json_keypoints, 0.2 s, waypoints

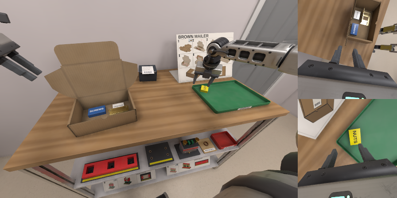R 486 -505 916, 21 -18 -96, -70 -72 -1, 66. L 583 209 1063, -2 -45 -89, -100 6 -1, 34. Base. Head -22 40. Camera 119 -33 1234, 71 -29 -64, -38 -93 0
{"right": {"points": [461.4, -482.6, 1031.5, 516.4, -473.9, 916.8, 456.1, -535.6, 915.7]}, "left": {"points": [585.4, 263.3, 1170.0, 556.3, 210.5, 1062.9, 609.7, 207.2, 1063.4]}, "base": [0.0, 0.0, 0.000], "head": [-0.389, 0.699]}

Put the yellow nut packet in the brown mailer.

{"right": {"points": [464.0, -519.0, 1028.1, 517.6, -513.3, 912.6, 453.1, -570.7, 912.0]}, "left": {"points": [585.5, 263.7, 1170.0, 556.3, 210.8, 1062.9, 609.8, 207.5, 1063.3]}, "base": [0.0, 0.1, 0.000], "head": [-0.388, 0.699]}
